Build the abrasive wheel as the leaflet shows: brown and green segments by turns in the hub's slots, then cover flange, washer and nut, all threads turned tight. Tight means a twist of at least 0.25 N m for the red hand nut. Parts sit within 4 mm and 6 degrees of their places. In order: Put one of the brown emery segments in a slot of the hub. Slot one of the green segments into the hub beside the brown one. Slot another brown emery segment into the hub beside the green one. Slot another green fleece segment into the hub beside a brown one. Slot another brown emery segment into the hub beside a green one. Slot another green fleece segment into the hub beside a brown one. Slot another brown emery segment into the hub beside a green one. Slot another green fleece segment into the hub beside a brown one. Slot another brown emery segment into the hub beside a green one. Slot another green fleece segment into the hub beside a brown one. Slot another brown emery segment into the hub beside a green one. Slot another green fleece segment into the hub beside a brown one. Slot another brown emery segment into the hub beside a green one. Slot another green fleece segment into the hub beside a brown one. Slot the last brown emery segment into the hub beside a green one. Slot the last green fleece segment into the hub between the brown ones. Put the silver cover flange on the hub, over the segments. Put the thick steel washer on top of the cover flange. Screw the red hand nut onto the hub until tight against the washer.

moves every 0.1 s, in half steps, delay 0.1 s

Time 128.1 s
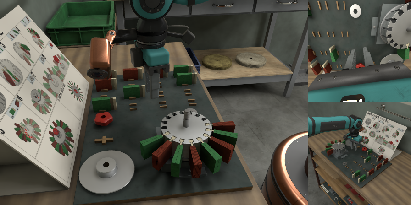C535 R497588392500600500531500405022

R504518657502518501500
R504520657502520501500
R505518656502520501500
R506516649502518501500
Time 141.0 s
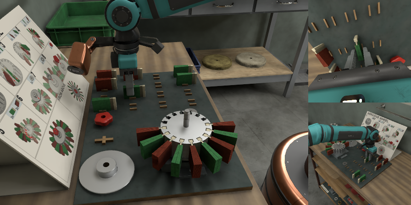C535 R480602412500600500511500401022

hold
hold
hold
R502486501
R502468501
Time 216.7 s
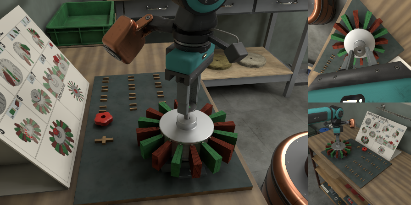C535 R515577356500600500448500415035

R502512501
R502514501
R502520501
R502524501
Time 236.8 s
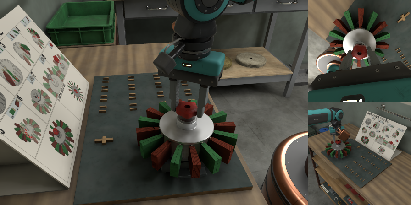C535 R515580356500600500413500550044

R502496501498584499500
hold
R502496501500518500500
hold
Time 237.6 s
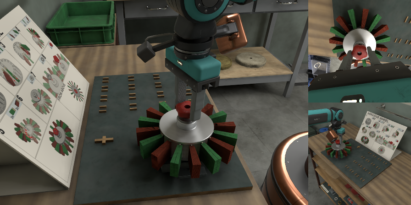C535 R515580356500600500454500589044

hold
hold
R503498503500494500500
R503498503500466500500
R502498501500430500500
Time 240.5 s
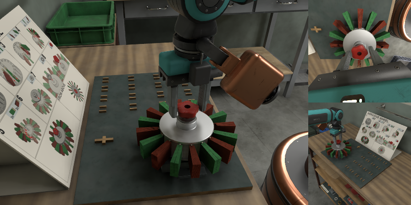C535 R515580356500600500591501542054

R502498501503362499500
R502498501502378501500
R502498501500416500500
R503496503500454500500
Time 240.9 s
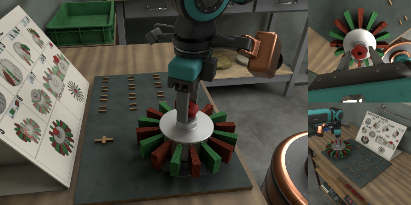C535 R515580356500600500534500594054

hold
hold
hold
R502498501
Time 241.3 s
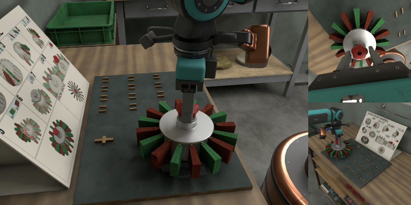C535 R515580356500600500515500599054

R502498501500500500460
R502498501500500500460
R502498501500500500460
R502498501500500500490
R502498501500506500490
R502498501500534500490
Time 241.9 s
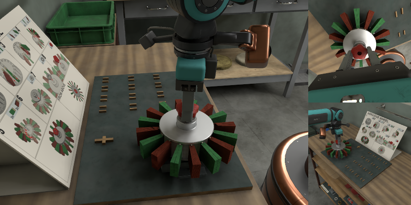C535 R515580356500600500515500599044

R502498501500570500500
R502498501500606500500
R501498503500630500500
R501498503500642500500
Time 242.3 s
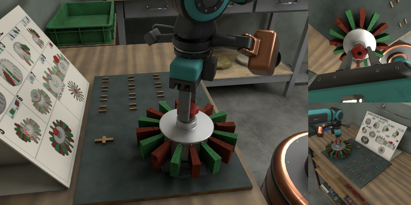C535 R515580356500600500544500590044

R503498503500648500500
R503498503500650500500
R503498503500650500500
R503498503500650500500
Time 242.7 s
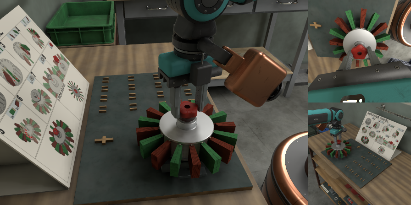C535 R515580356500600500598500521044

R504498502500650500500
R504498502500650500500
R504498502500650500500
R504498502500650500500
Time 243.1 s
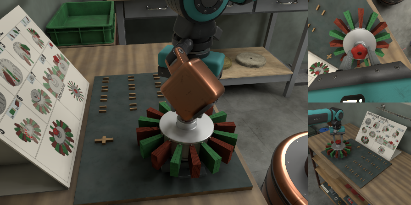C535 R515580356500600500581500441044

R504498502500650500500
R504498502500650500500
R504498502500652500500
R504498502500652500500
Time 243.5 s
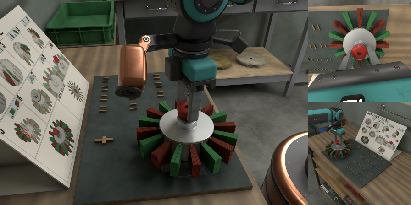C535 R515580356500600500510500401044

R504498502500650500500
R504498502500650500500
R504498502500650500500
R504498502500650500500
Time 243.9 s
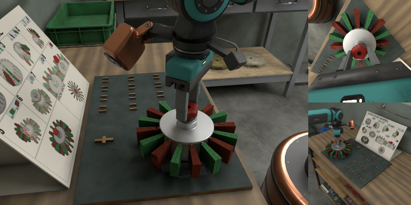C535 R515580357500600500433500426044

R502498501499650497500
R502498501499650497500
R502498501499650497500
R503498499500650500500
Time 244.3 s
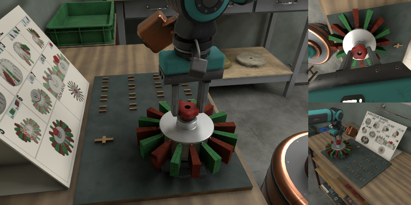C535 R515580357500600500401500490044

R503498499500648500500
R503498499500640500500
R502498501498622499500
R502498501498584499500
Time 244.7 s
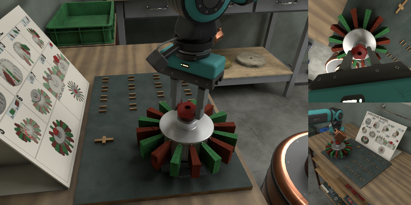C535 R515580356500600501431499572044

R502498501498546499500
hold
hold
hold
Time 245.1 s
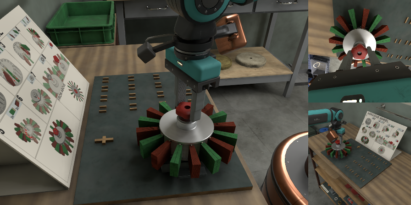C535 R515581356500600500453500588044

hold
R502496501500500500510
hold
hold
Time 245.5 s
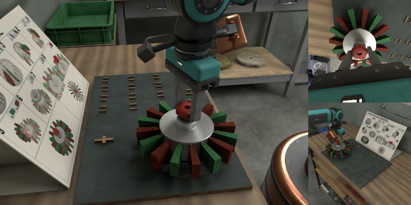C535 R515581356500600500454500589054

hold
R502498501500494500500
R502498501500466500500
R502498501500430500500
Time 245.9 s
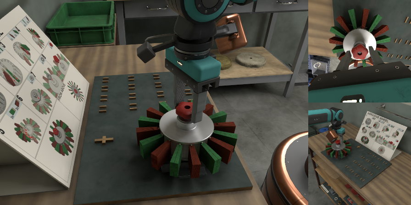C535 R515580356500600500452500588054

R503498503500394500500
R503498503500370500500
R503498503500358500500
R502496501500352500500
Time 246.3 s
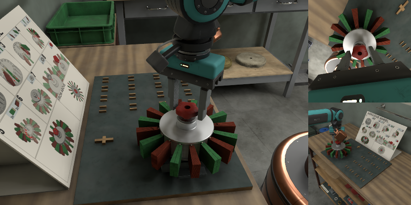C535 R515581356500600500412500548054

R502496501499350502500
R502496501499350502500
R502498501499350502500
R502498501500350500500
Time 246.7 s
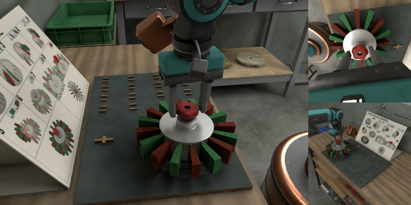C535 R515580356500600500405500467054

R502498501500350500500
R501498503500350500500
R503496503497350501500
R503496503497350501500
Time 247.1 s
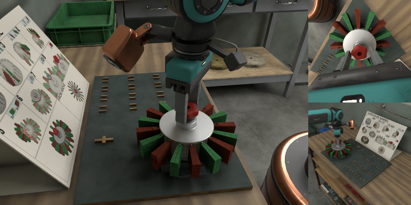C535 R515581356501600501471501404054

R504496502497350501500
R502498501500350500500
R502498501500350500500
R501498503500350500500
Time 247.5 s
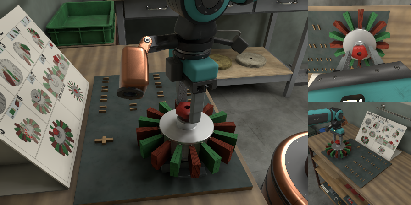C535 R515580356500600501542500409054

R501496503498350499500
R501496503498350499500
R502496501500350500500
R502498501500350500500
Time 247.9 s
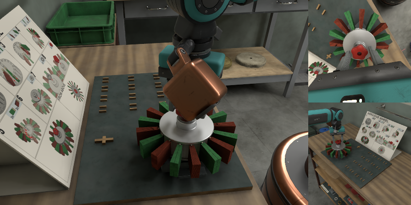C535 R515580356500600500598500481054

R502498501500350500500
R502498501500350500500
R501498503501350498500
R501496503501352498500
